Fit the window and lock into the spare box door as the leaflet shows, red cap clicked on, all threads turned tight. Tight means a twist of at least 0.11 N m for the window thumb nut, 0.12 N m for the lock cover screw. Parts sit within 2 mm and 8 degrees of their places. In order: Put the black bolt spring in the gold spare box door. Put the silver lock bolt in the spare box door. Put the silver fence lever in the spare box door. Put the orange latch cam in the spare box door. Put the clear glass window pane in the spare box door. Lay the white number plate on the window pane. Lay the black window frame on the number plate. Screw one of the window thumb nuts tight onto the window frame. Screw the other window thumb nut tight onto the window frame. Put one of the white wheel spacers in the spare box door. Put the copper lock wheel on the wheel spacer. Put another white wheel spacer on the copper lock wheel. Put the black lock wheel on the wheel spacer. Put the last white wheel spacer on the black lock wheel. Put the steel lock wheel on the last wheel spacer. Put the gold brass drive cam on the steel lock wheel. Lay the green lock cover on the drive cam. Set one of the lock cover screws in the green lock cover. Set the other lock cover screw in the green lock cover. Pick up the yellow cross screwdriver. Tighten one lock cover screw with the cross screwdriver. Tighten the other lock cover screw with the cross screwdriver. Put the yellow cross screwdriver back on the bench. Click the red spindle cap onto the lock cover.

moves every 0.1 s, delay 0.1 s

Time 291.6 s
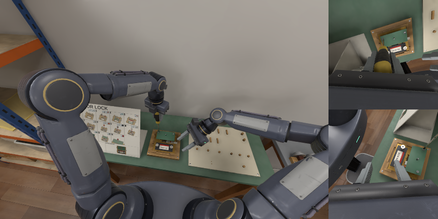C548 R519645322432570479471500596052e612573285 L490631353500600499583499444031e444540298

hold
L499500499501501500500
L499497499501498500500
L499496499500485500500
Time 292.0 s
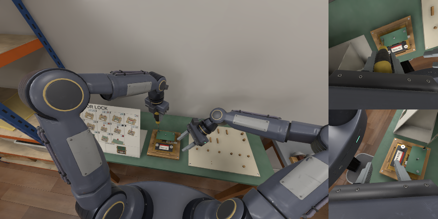C548 R519645321432570479471500596052e612573285 L490631353500600500582500443031e444540298

L500496498500473500500
L500498498500478500500
L500499499500491500500
hold
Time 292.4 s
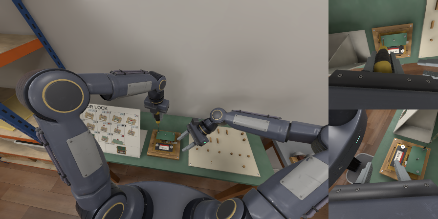C548 R519645321432570479471500596052e612573285 L490630353500600500594500466031e445539297

hold
L498500499
L498501499
L498503499
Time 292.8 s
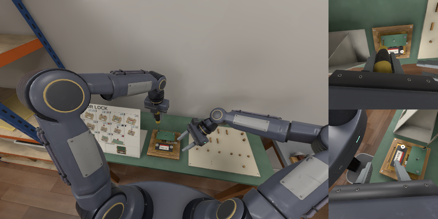C548 R519645321432570479471500596052e612573285 L490630353500600500595500467031e445539297

L499504499500501500500
L500503499500508500500
L500502498500515500500
L500501498499519500500
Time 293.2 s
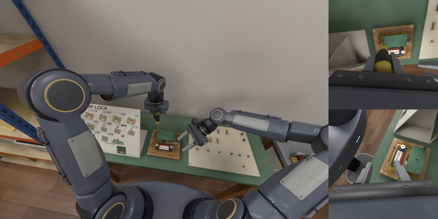C548 R519645321432570479471500596052e612573285 L490631353500600500592500461031e445539297

L500501498499518500500
L500500498499512500500
hold
hold
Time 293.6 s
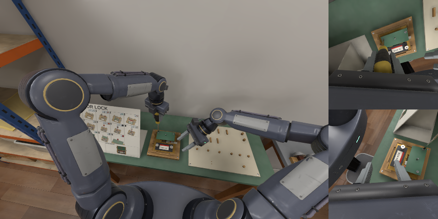C548 R519645321432570479471500596052e612573285 L490631353500600500582501443031e444540298

hold
hold
L499501498499504500500
L500501498499523500500
L500501499499544500500
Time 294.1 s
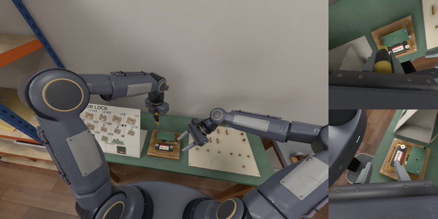C548 R519645321432570479471500596052e612573285 L490632353500600501579501439031e444540298

L500501499499555500500
L500501499499558500500
L500501498499558500500
L500501498499559500500
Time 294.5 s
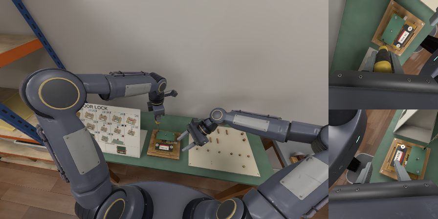C548 R519645321432570479471500596052e612573285 L490632353499600501514501401031e441541300

L500501498499558500500
L500501498499559500500
L500501498499558500500
L499501498499559499500
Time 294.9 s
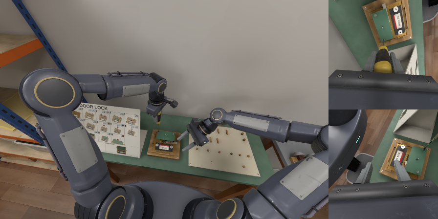C548 R519645321432570479471500596052e612573285 L490632353499600501438501421031e438543302

L499501498499559499500
L500501498499556500500
L500501498499537500500
hold
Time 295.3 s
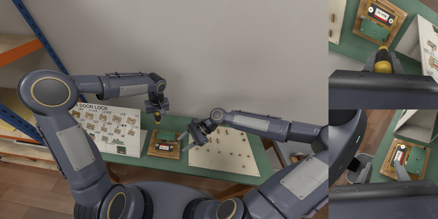C548 R519645321432570479471500596052e612573285 L490632353500600501400500490031e434545305

L499501499499503499500
hold
hold
L500498498
L500496498500496500500
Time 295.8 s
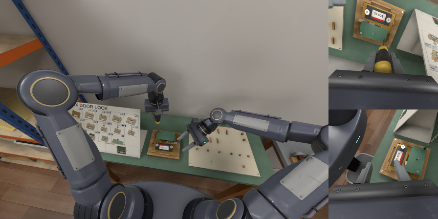C548 R519645321432570479471500596052e612573285 L490632353501600501400501493031e433545305

L500495498500478500500
L500496499500457500500
L500498500500446500500
L500499500500445500500
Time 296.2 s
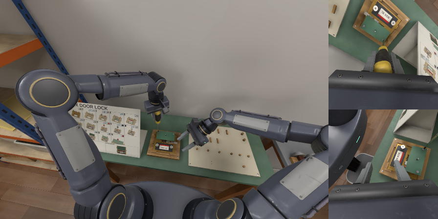C548 R519645321432570479471500596052e612573285 L490630353500600501416500446031e435544303

L500499499500444500500
L499499499500444500500
L499499499500443500500
L499499499501444500500
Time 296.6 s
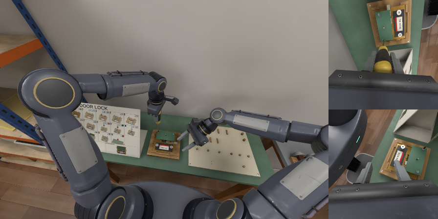C548 R519645321432570479471500596052e612573285 L490630353499600500480500402031e439542301

L500499499501444500500
L499499499500444500500
L499499499500444500500
L499499499500443500500
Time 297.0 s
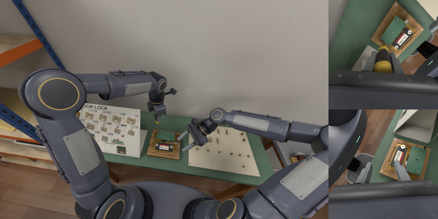C548 R519645321432570479471500596052e612573285 L490630353499600500556501417031e443540299

L500499498500445500500
L499499499500445500500
L499499499500444500500
L500499499500442500500
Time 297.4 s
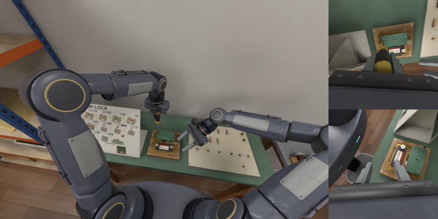C548 R519645321432570479471500596052e612573285 L490630353499600499598501482031e446539297

L500500499500444500500
L500500499501444500500
L499499499501444500500
L499499498500443500500
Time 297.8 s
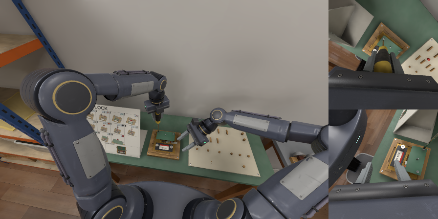C548 R519645321432570479471500596052e612573285 L490630353499600499581501558031e450538294

L500499498500444500500
L500499499500444500500
L499499499500444500500
L499499499500447500500
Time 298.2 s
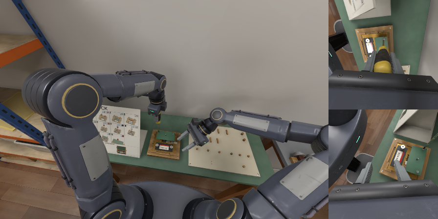C548 R519645321432570479471500596052e612573285 L490630353500600499515501599031e455537292

L499499499501466500500
hold
hold
L499499499500500500500
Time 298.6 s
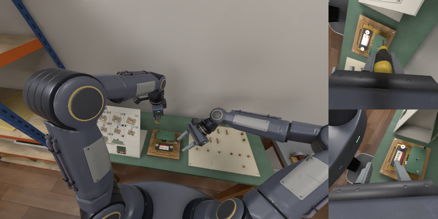C548 R519645321432570479471500596052e612573285 L490630353501600500484501599031e456536291

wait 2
L500500499
L500501499
L500503499
L499504499500501500500
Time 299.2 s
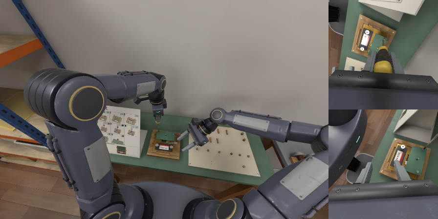C548 R519645321432570479471500596052e612573285 L490631353501600500484500599031e457537291

L499503499500508500500
L499504499500517500500
L499504499500533500500
L499504499500547500500
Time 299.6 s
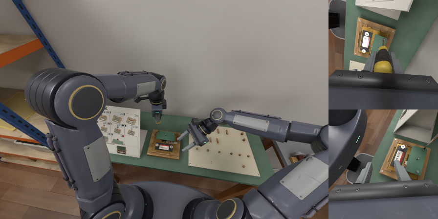C547 R519645322432570479471500596052e612573285 L490631353500600499508501600031e455537292

L499504499500554500500
L499504499500555499500
L498504499499555499500
L499504499499556500500
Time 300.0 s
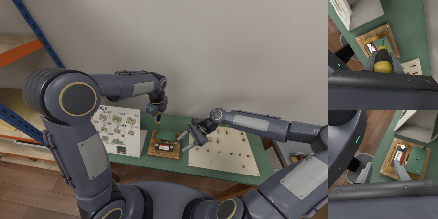C547 R519645322432570479471500596052e612573285 L490631353500600499567501574031e452538294

L499504498500557500500
L499504498500556500500
L498504498500556500500
L498504499499556500500
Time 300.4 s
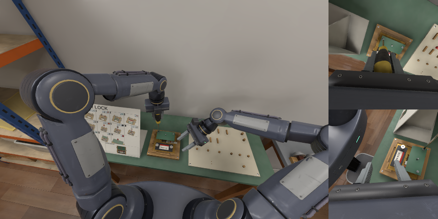C547 R519645322432570479471500596052e612573285 L490631353499600500600501496031e447539297

L498504499500556500500
L499504499500555500500
L499504499500556500500
L499504499500556500500
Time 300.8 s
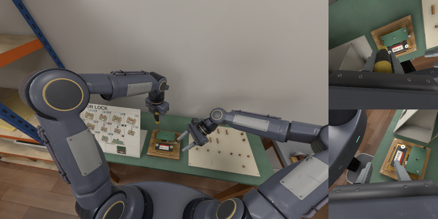C547 R519645322432570479471500596052e612573285 L490631353499600500568501427031e443540299

L499504499500556500500
L499503498500556500500
L499501498500555500500
L499501498500556500500
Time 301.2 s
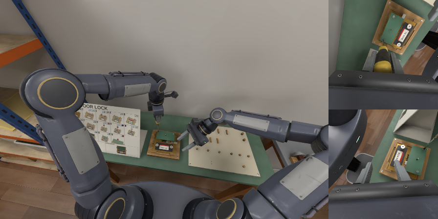C548 R519645321432570479471500596052e612573285 L490632353500600501497501400031e439542301

L500501499499556500500
L500501499499555501500
L500501499500554500500
L499501498500554500500
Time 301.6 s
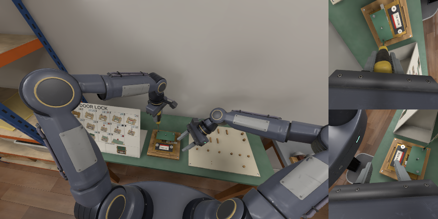C548 R519645321432570479471500596052e612573285 L490632353500600501428501431031e436544303

L499501499500556499500
L500501499500552500500
L500501499500534500500
L500501499500513500500
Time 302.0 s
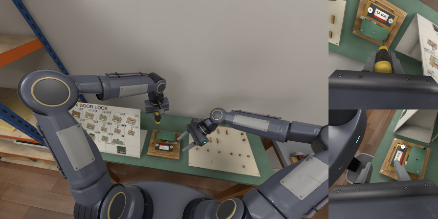C548 R519645321432570479471500596052e612573285 L490632353500600501400500490031e433546305

hold
hold
L500498499
L500496499500496499500
L500495499500478499500
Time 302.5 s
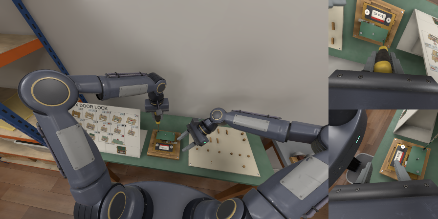C548 R519645321432570479471500596052e612573285 L490632353500600501400500493031e433546305

L500496499500457500500
L499498499500446500500
L499499499500444500500
L499499499500445500500
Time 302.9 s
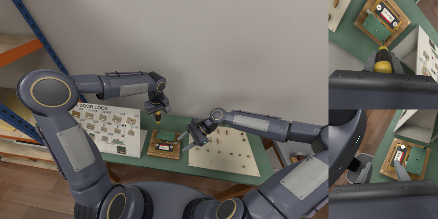C548 R519645321432570479471500596052e612573285 L490631353500600501416501446031e435544303

L500499499500444500500
L500499499500444500500
L499499499500443500500
L499499499500443500500
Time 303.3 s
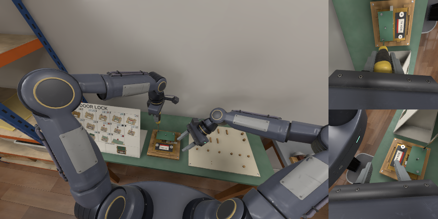C548 R519645321432570479471500596052e612573285 L490631353500600501490501401031e440542300

L499499499500444500500
L500499499500444500500
L499499499500444500500
L499499498500444500500
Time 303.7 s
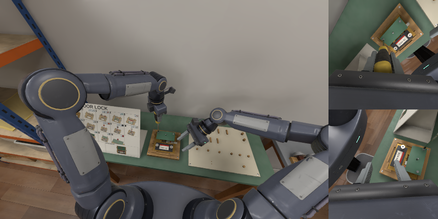C548 R519645321432570479471500596052e612573285 L490630353499600500564501423031e443540298

L499499498500444500500
L500499498500443500500
L500500499500443500500
L500500499500444500500
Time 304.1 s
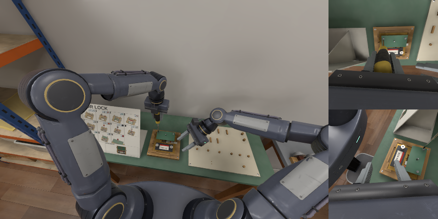C548 R519645321432570479471500596052e612573285 L490630353499600499600501493031e447539296

L500499499500444500500
L499499499500444500500
L499499499500443500500
L499500499500444500500
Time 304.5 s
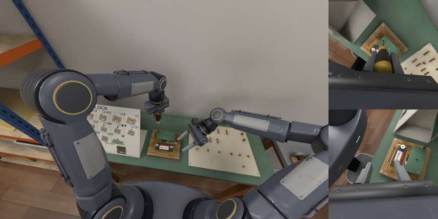C548 R519645321432570479471500596052e612573285 L490630353500600499575501566031e451538294

L500499499500443500500
L500499499500444500500
L500499499501447500500
L499499499501466500500
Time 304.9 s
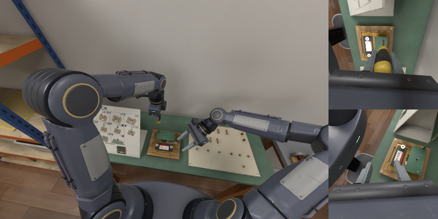C548 R519645321432570479471500596052e612573285 L490630353501600499505501600031e455537292

L499499499500486500500
hold
hold
L499500499
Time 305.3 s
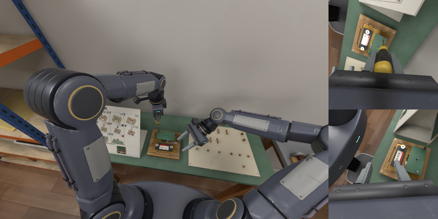C548 R519645321432570479471500596052e612573285 L490630353501600499484501599031e456537291

L499501499
L499502499
L499503499500501500500
L499504499500508500500
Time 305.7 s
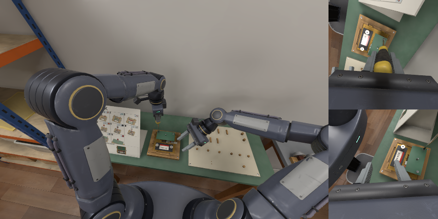C548 R519645321432570479471500596052e612573285 L490631353501600499484501599031e456537292

L499504499500517500500
L499504499500533500500
L499504499500546500500
L499504498500554500500
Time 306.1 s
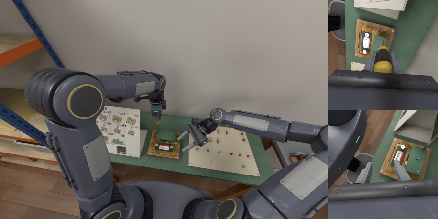C547 R519645322432570479471500596052e612573285 L490631353500600499516501599031e454537293

L499504498500556500500
L499504499500557500500
L499504499500555500500
L499504499500557500500
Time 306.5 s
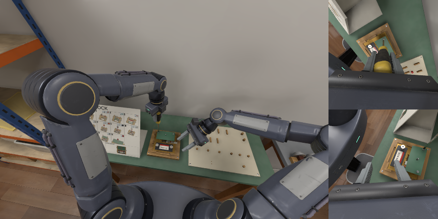C547 R519645322432570479471500596052e612573285 L490631353499600499581501559031e450538296

L499504499500555499500
L499504499500556499500
L499504499500555500500
L500504499500555500500
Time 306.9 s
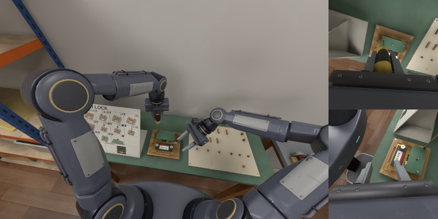C548 R519645322432570479471500596052e612573285 L490631353499600500600501495031e447539297

L500504499500556500500
L499502498499556500500
L499502498499557500500
L499502498499556500500
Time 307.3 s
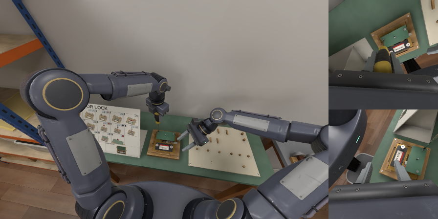C548 R519645321432570479471500596052e612573285 L490631353499600501561501421031e442541300

L499502498499556500500
L499502498499555500500
L499501498499555500500
L499501498500556500500
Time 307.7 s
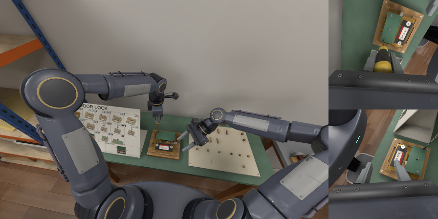C548 R519645321432570479471500596052e612573285 L490632353499600501497501400031e439542301

L499501499500555500500
L499501499499555500500
L500501499499555500500
L500501499500555500500
